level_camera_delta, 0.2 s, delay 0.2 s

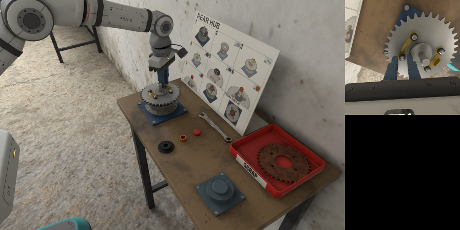R -55 508 789, -1 100 0, -48 0 -88, 18. Base. Camera 605, -3 65 76, 100 4 0

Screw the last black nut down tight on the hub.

R500501496500394500491 B500500500
